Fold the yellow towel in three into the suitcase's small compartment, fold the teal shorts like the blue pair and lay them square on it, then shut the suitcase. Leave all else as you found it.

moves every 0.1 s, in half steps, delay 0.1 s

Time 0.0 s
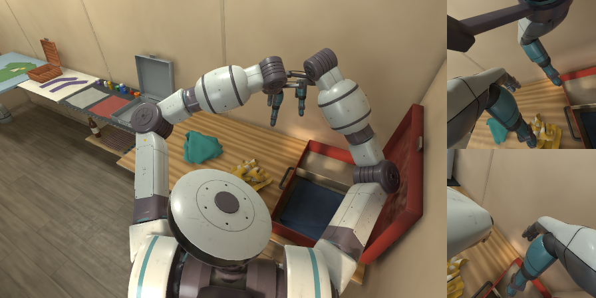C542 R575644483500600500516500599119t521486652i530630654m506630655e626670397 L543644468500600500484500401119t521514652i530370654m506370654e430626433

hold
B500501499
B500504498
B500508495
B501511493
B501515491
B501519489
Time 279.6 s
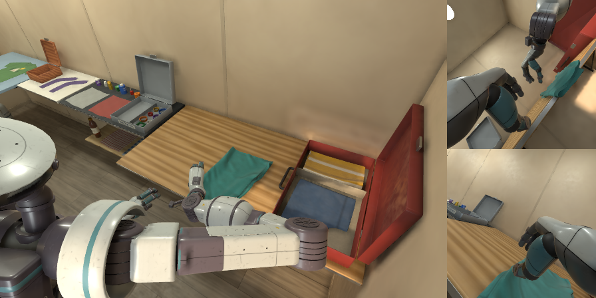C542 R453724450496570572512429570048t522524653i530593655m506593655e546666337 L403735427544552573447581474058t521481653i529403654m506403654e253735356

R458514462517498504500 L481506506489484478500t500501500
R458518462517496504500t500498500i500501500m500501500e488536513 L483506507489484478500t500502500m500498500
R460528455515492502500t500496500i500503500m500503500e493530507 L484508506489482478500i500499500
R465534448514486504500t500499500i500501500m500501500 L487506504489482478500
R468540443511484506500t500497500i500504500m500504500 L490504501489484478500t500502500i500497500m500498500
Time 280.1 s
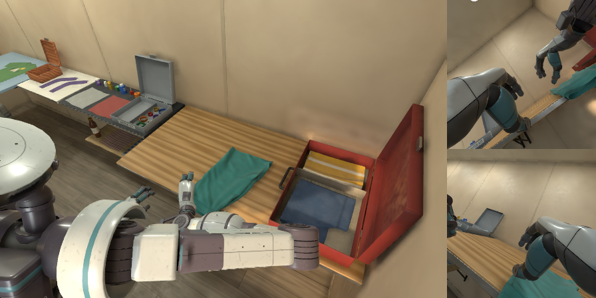C542 R443728440491559580511421560053t521521653i530594655m506595655e544675338 L399737429544552574468586459061t521483653i529402654m505401654e257740344

R468538443510484505500t500499500i500501500m500501500 L489504502490484477500i500498500
R466538444510484505500t500496500i500504500m500504500 L489508502490484477500t500503500i500497500m500497500
R468536449510484505500t500494500i500506500m500506500 L490508504490484480500
R481524469507490505500t500494500 L494502502494490487500
hold
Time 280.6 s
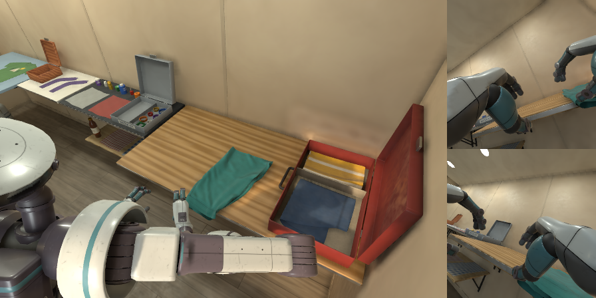C542 R434738425476550583507415552066t521515653i530601655m505602655e542681335 L396738430544550575493585448068t521486653i530398654m505398654e263744334

R500502500 L500500500
R500500500499500499500
R500500500
hold
hold
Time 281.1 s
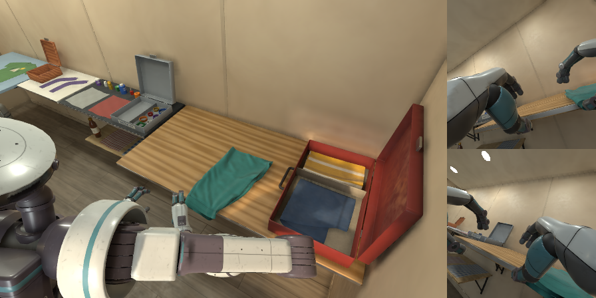C542 R434738425476550583507415553068t521514653i530602655m505602655e542681335 L396738430544550575493585448068t521486653i530398654m505398654e263744334

hold
R501500501
R500500503
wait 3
B500501496
B501504485
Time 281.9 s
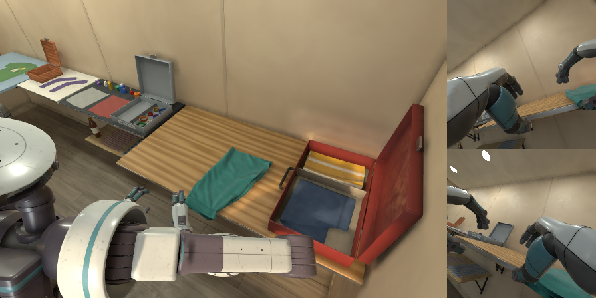C542 R434738425476550583507415553068t521514653i530602655m505602655e542681334 L396738430544550575493585448068t521486653i530398654m505398654e263744334

B502507469
B502511454
R500500500 B503514443
B504516435
B504516432
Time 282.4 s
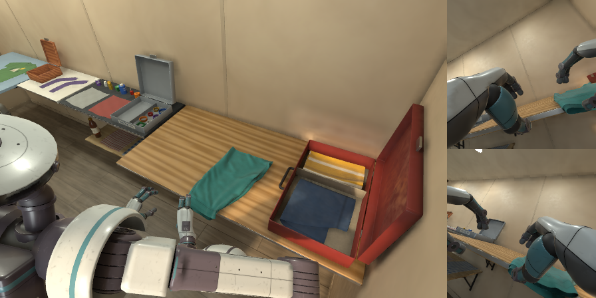C542 R447738415492550586516415551068t521514653i530602655m505602655e538681306 L411738426557549566484585450068t521486653i530398654m505398654e263744356

B504516433
B504515438
B503513447
B502509460
B501506475
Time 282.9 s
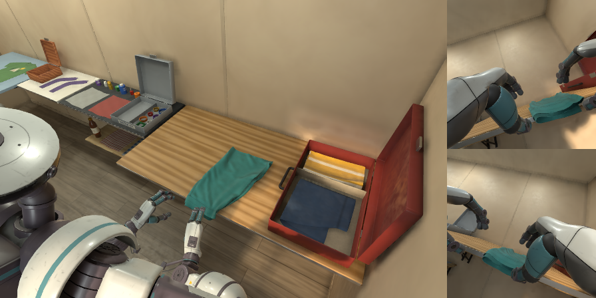C542 R460738401509550586526415546068t521514653i530602655m505602655e526681274 L427738419569550553474585454068t521486653i530398654m505398654e268744382

hold
hold
R501502501t500501500m500499500 L503502500 B500500500
R502510506t500499500i500501500m500501500 L507510502t500501500i500499500m500499500
R501518513 L511520506
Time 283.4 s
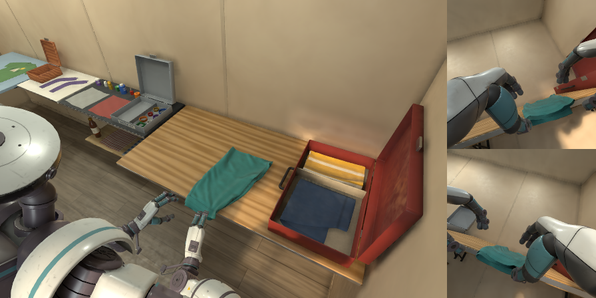C542 R462738399512550586528415545068t521514653i530602655m505602655e524682272 L430738418571550550473585455068t521486653i530398654m505398654e269744385

R501522516t500498500i500502500m500502500 L514526506t500502500i500498500m500498500
R502522514 L515526505m500499500
R505522514t500497500i499503500m500502500 L515526505t501503500i500498500m500498500
R502522514t500498500i499501500 L514526506t501501500
R501524516t500497500i500502500m500502500 L514526506t500502500i500498500m500497500
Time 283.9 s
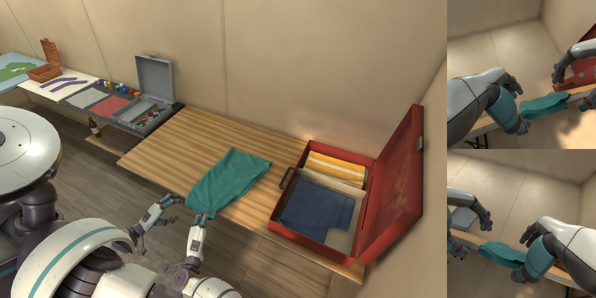C542 R463744403512550586528415545073t521511653i530605655m505605655e523686276 L434745420571549550473585455073t521489653i530396654m505395654e273746384

R503522516 L514524506t500501500m500499500
R506514519i500502500m500502500 L518518511t500502500i500498500m500498500e518506508
R507510523 L519510515m500499500e521506511
R507506526 L520506520t500502500e521508511
R508506527t500499500i500501500m500501500 L520506520e519508510
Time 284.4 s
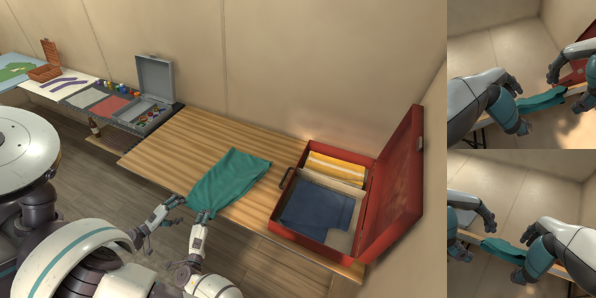C542 R464749408512550586528415545077t521509653i530607655m505607655e523690280 L438750423571549551473585455077t521491653i530393654m505393654e278748386

R508506527 L519506518i500499500m500499500e519506510
R510504526 L517504519e519504510
R513502526 L518502524e519504512
R517502528 L520502528e520504514
R518502529 L519500531e520504517
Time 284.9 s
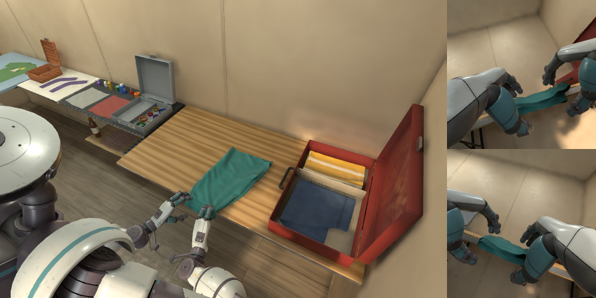C542 R467750417512550586527415545079t521508653i530608655m505608655e523692285 L444751430571550550473585455079t521492653i530392654m505392654e283750389

R518500529 L518498529e520502517
R518500529 L518500529e519502515
R517498528 L517500528e517502517
R512500516 L510500518e511502509
Le503500503
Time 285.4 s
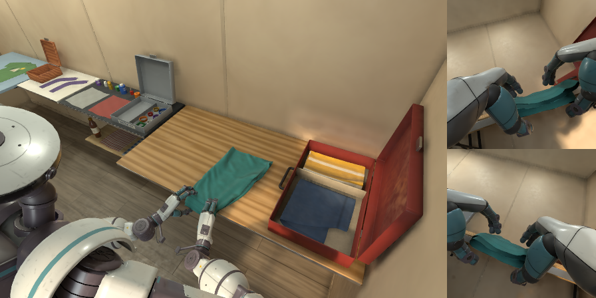C542 R472750424512550586528415546079t521508653i530608655m505608655e524692288 L448751437571550550473585455079t521492653i530392654m505392654e288750393

hold
hold
R500500500
hold
Rt500502500i500498500m501498500 Lt500499500i500502500
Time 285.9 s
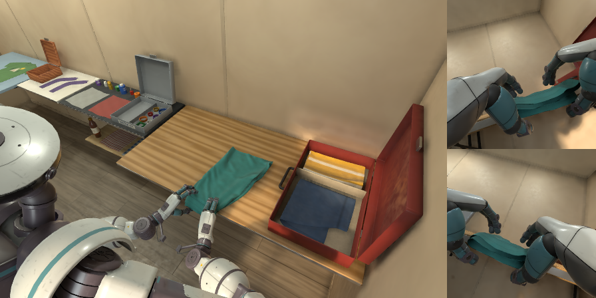C542 R472750424512550586528415545079t521508653i530608655m505608655e524692288 L448751437571550550473585455079t521492653i530392654m505392654e288750393

Rt501505500 L499500499t500494500i500505500m501502500
R499498499t500501500i500499500m500499500 L497500497t500498500i500503500m500501500
R497498497t500503500i500497500m500497500 L497498497t500497500i500503500m500505500
Rt500504500i500496500m500495500 Lt500496500i500504500m500505500
R499500499i500496500m500495500 L499498499m500505500
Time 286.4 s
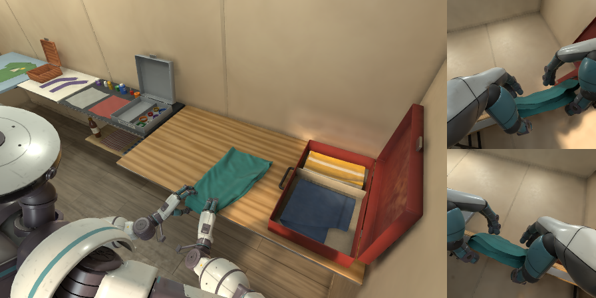C542 R471750424512550586528415545070t521513653i530604655m506604655e524692288 L448751437571550550473585455070t522487653i530398654m506397654e287750393

R499500499t500504500i500495500m500495500 Lt500496500i500505500m500505500
R497498497t500504500i500495500m500496500 L499500499t499500500i500501500m500501500
Rt500504500i500495500m500495500 L499500496t500489499i500508500m500503500
R500498497t500504500i500496500m500496500 L499498496t502474496i500516498m500508498
R500498497t500504500i500495500m500495500 Lt503462491i500525495m500514497
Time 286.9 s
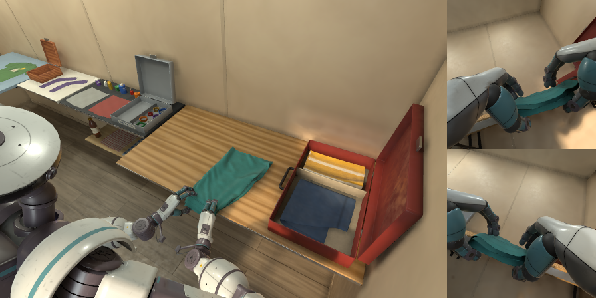C542 R471749423512550586528415545057t522518653i530596655m506596655e524692287 L448751436571550550473585455046t522473652i530409654m506403654e287750392

R497500497t500504500i500496500m500496500 L499500499t503469491i500522495m500514497
R497500497t500504500i500494500m500495500 L497500497t501482495i500514497m500512499
Rt500504500 Lt500494500i500506500
R499498499t500504500i500495500m500495500 L500500500t499501502i500504500m500504501
Rt500504500 L499500499t498506503i500502501m500502501
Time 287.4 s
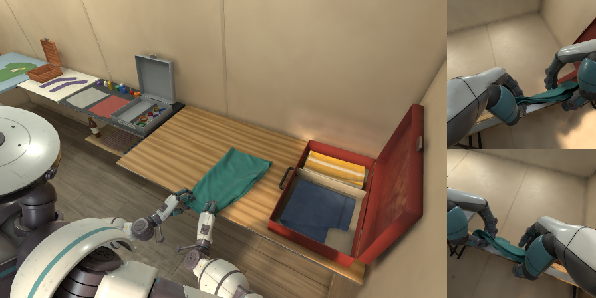C542 R470749422512550586528415545043t522524653i529588655m506588655e524691287 L447750435571550550473585455008t524451649i530425652m506419652e287750392

R499498499t500504500i500495500m500495500 L499500499t498506503i500501501m500501501
R497498497t500505500 L499498499t499509502i500496501m500499501
R497498497t499505500i500495500m500495500 L497498497t499510503i500494502
R500498497t499505500 L499498496t499509502i500494501m500499501
R500498497t500505500i500495500m500495500 L500498497t499503502i500499501m500502501
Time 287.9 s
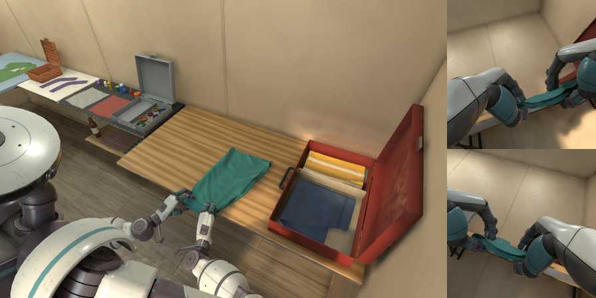C542 R470748421512550586528415545032t521530653i529582655m506583655e524691286 L447750435571550550473585455024t522463653i530420654m506418654e286750391

R497498497t500505500 L499498499t500497500i500501500m500500501
R497498497t500505500i500495500m500495500e504494504 L497498497t501485497i500509498m500503499
R499496499t500505500 L497496497t503473491i500517495m501508497
R499496499t500506500i500495500m500494500 Lt504468486i500521492m501512495
Rt500506500 L499498499t503475489i499517493
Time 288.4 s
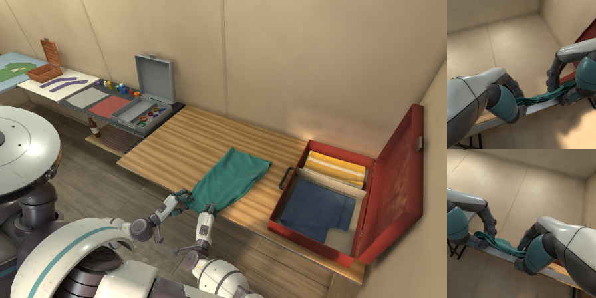C542 R470748421512550586528415545018t522537654i529576655m506577655e524690287 L446749434571550550473585455003t523449649i530427653m506424653e286750391

R499498499t500506499i500495499m500494499 L499498496i499518493m500508497
R497498497i500497499m500498499 L499498496
R497498497t501515495i500489496m500493497 L497498497t503476489i500520492m500508497
R497498497t502527490i500481493m500490495 L497498497t503476489m500508497
Rt504533485i500478490m500487494 Li499521492m500508497
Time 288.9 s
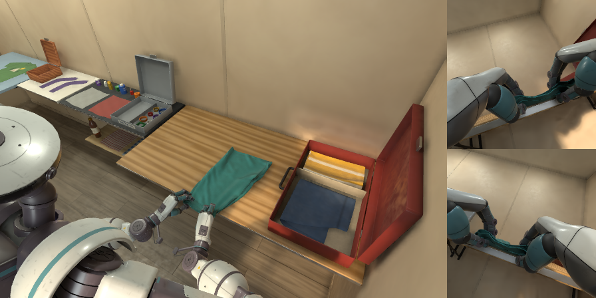C542 R469747420512550586528415545002t522547651i530569653m506571654e524690286 L446748433571549550473585455001t523447650i530426653m506427652e285750391

R500500497i499479491 Lt503475489
Li499522491m501508497
Ri497479491m501490496 Li500523491m501508497
Rt505529487m501489496 Lt503474488
Ri500477490 Lm500509497
Rt505530486m501489495
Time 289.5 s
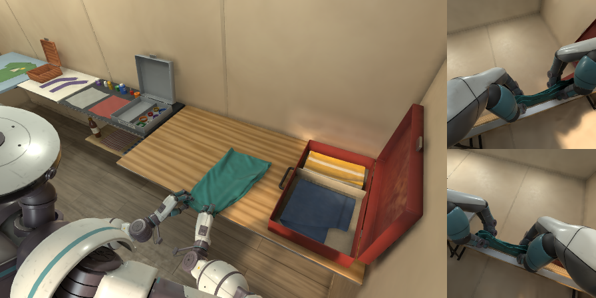C542 R469746420512550586527415545000t521549651i529569654m505569654e524690286 L446748433571549550473585455000t523448650i530426654m506428653e285750391

Rm502488495 Li499524490
Rt505531486i500477490 Lt503473487
Lm501509496
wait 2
Ri504476490
R504492504497500503500 L502490506497498503500
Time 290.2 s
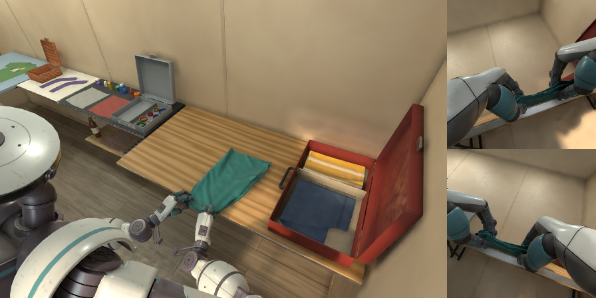C542 R469746420512550586527415545000t520548651i525569654m506569654e524690286 L446748433571549550473585455000t523448650i530426654m506429653e285750391

R509474513493500504500 L508472512493498504500e510498518
R512460519490500506500t505533486m500489495 L512458519490500506500e515496532
R514454522490500506500i500476489 L511454522488500508500e519496539
R514454522490500506500t504533485m500489495 L513454521488500508500e523494544
R516454524490500506500i500475489 L514452522490500506500e526492547
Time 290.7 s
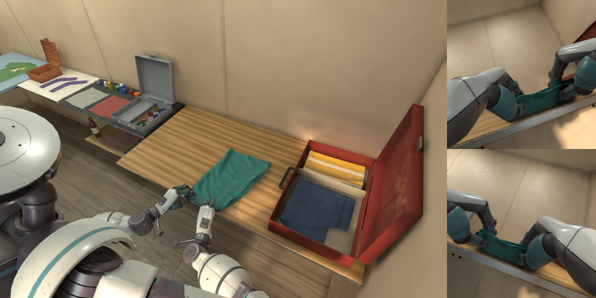C542 R472737425509557581532421552000t522549652i529569655m505567653e527683285 L449738438567558546468579447000t523448650i530427654m506429653e290749399

R517452525490500506500t504533485m501489495 L517452525490500506500e530490551
R518452529488500508500i500474489 L518452529490502506500e534488556
R519450531488500508500t505534484i501474488 L519448531490502506500e536484559
R522448534490500506500 L519448534490500506500t503472487e540482560
R523448535490500506500m501489495 L521448535488500508500e546478561
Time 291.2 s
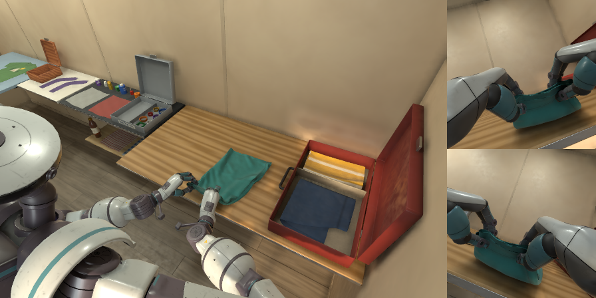C542 R477724433505566575537429560000t522548652i529568655m505565653e530674287 L453725446564566540464572440000t523448651i530427654m506429653e299745414

R523448538490500506500 L525448537488500508500e548476559
R525448540490500506500 L526446538490500506500i499524490e550474560
R526450541488500505500i500474488 L525448540490500506500e549472558
R526450541488500505500 L524450542488500505500e551470557
R527448543490500506500 L526450544488500505500m500509496
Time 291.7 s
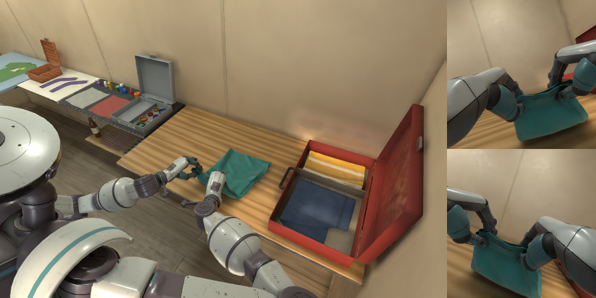C542 R483710443501574567540438567000t521548652i528568655m505565654e533665293 L460711456560573533460562433000t523448651i530427654m506429653e312738430

R527452543490500506500t505535484 L527454543488500508500
R529454544490500506500 L527452543490500506500
R527458543490500506500e508464536 L527456543490500506500t503471486i499525490
R527462543490500506500 L526460544490500506500
R529466544490500506500 L526464544490500506500e540460542
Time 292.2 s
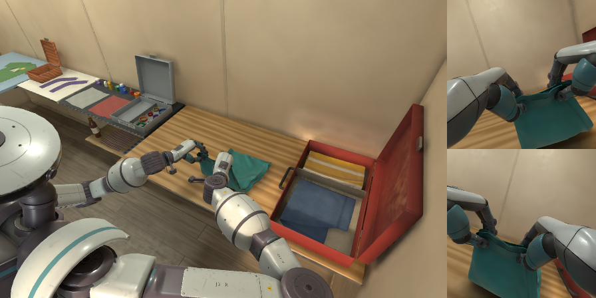C542 R490699455496580560544448573000t521548652i528568655m505565654e535657301 L467700468555580525456552427000t522448651i528427654m506430653e326729443

R527470543490500506500 L526470541490500506500
R527472543490500506500 L526472541490500506500
R527476543490500506500 L524474542490500506500
R527478543490500506500e502470541 L526478544490500506500
R527482543490502506500e502468538 L527484543490500506500
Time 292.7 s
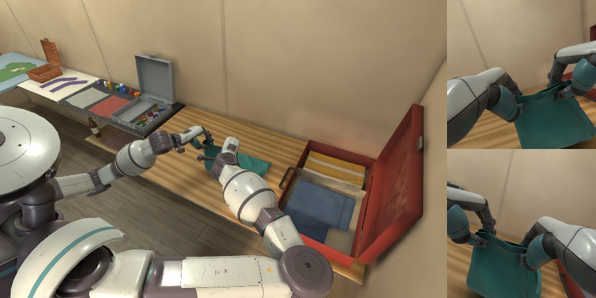C542 R497693466491585552546457578000t521548652i528568655m505565654e536650312 L473693479550585517453543423000t522448651i528427654m506430653e337720451

R527490543490502506500 L526490544490500506500
R527498543491500505500 L526496544491500505500
R527508543493500504500 L527508543493500504500e523478514
R527512543493500504500 L527510543493500504500
R526514541493500504500 L526514541493500504500
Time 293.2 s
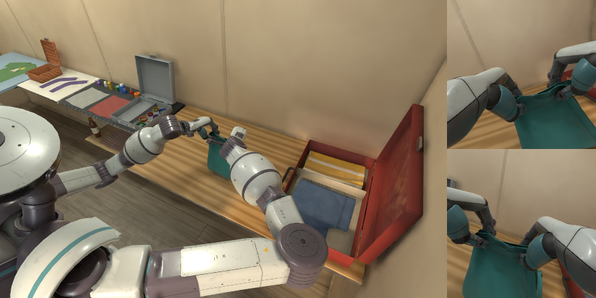C542 R504692477486589544549467581000t521548652i528568655m505565654e536646323 L481693490545589509451533419000t522448651i528427654m506430653e345713456

R525514540493500504500e495490539 L525516540493500504500
R526518538493502504500e493490541 L523520538493500504500
R523522538493502504500e492494545 L523522538493500504500
R523528538493500504500 L523528538493500504500
R525534537493500504500 L523534538493500504500
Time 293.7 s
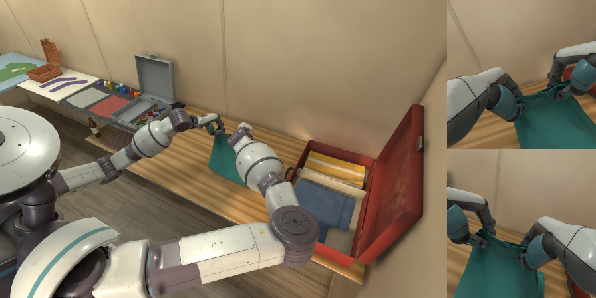C542 R510698488482591537550476583000t521548653i528568655m505565654e533644335 L487699501541591502450524417000t522448651i528427654m506430653e351709457

R525536537493500504500 L523532538494500505500
R525538537493500504500 L522536537494498505500
R523538535493500504500 L523540535493498504500
R523540535493502504500e486506545 L523542535493500504500t504470486
R523542535493502504500e483506547 L522542537493500504500
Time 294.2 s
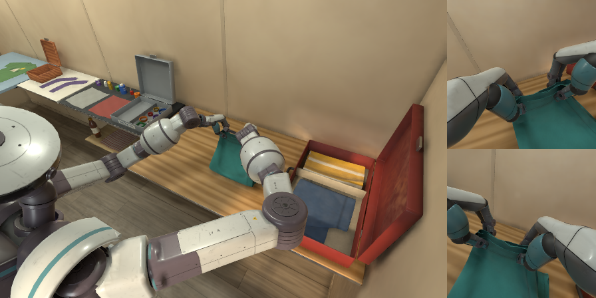C542 R517709499478593530551485585000t521548653i528568655m505565654e530646347 L494710512536593494449515415000t522449651i528428654m506430653e359706457

R522544537493500504500e482512546 L521542535493500504500
R521544535493500504500e480516547 L522542534493500504500m501509496
R521548532493500504500e479520546 L521548532494500505500
R522542534493502504500 L522542534496500504500
R522544531493502504500 L521544532493498504500
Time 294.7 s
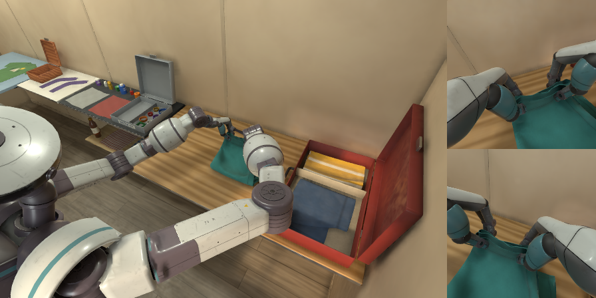C542 R522722509474594522551494586000t521548653i528568655m505564653e524651360 L499722522532594488448507415000t522448651i528427654m506430653e368701456

R521544532493500504500 L519546531493498504500
R521544532493500504500 L519542531494500505500
R519542531494500502500 L518542529494500505500
R518540529494502502500 L518540529493500504500
R517540528493502504500 L518542527493500504500
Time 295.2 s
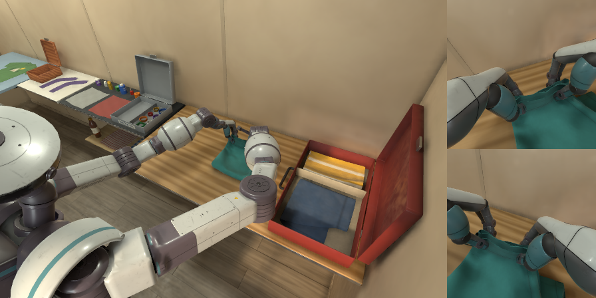C542 R528734517469594516551502586000t521548653i528568655m505564653e515660374 L504735530528594480448497415000t522448651i528428654m506430653e380694455

R517542528493500504500 L517542525494498505500
R513534521494500502500 L512534519496498504500
L505514509
R501500501
L499496499
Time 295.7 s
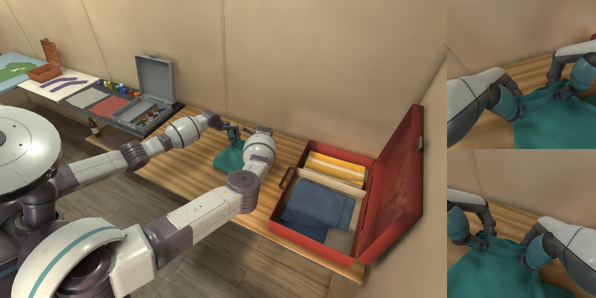C542 R530741521467594512551507586000t521548653i528568655m505564653e506665383 L507741534526594476449493415000t522448651i528428654m506430653e389686453

hold
hold
hold
R501502501 L501502501
hold
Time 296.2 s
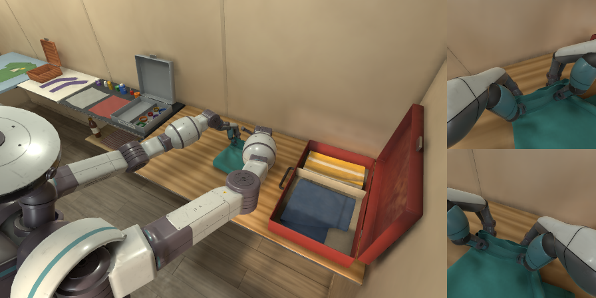C542 R530741521467594512551507586000t521548653i528568655m505564653e506665383 L507741534526594477449493414000t522448651i528428654m506430653e389686453

hold
hold
hold
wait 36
R503500503t504533485i500476489m502491495 L502500506t504472487i501523490m500508496
R505500509501500499500t503522492i501485494m502496498 L505500509501500499500t502485494i502515495m500504498
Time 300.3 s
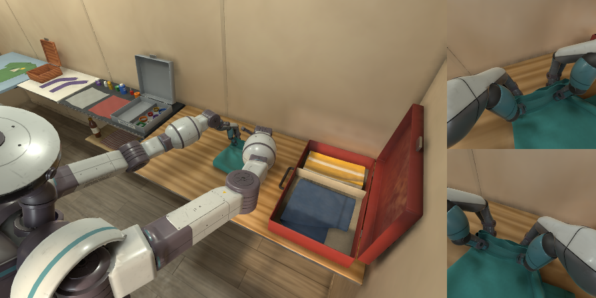C542 R530741521467594512551507586000t522548653i530567655m505564654e506665383 L507741535526594477449493414000t522448651i527427654m506430653e390686453

R506500510t500503499i500499498m501505500 L506500510t500504500i502502499m500496500
R505502509501500499500t499499501i498502500m500504501 L505502509501500499500t499508502i502500500m500497501
R504500510503500497500t499495501i499505500m500507501 L507500507503500500500t498512502i500496500m500494501
R505500509i499502500 L507500507504500499500m500497501e507484505
R508498509t500494500i499505499m500506500 L508500509t500508500i500494500m500495500e507480505
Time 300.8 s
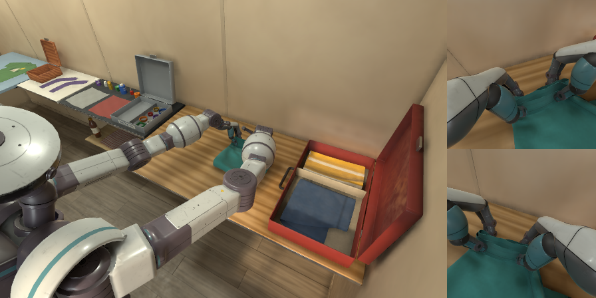C542 R531741524469594513551505586007t521544654i530572655m506572655e503666386 L508741537527594478448495414013t521459653i530425654m506425654e393681453

R506500510503500500500t500498500i500501500m500500499 L504502510501500499500t500501500i500499500m500499500e511480501
R504502510504500499500t500497500i500503500m500502500 L507500507501500499500t501503500i500497500m500496500e514480498
R505498509t500499500i501501500m500501500 L506496510t500501500m500498500e509480498
R505486506503500497500t500496500i500504500m500505500e503488500 L504486507503500497500t500505500i500495500m500495500e494494508
R502472506506500495500t500500499i500501500m500501500e518478487 L501472504507500496500t500501500i500499500m500499500e471508518
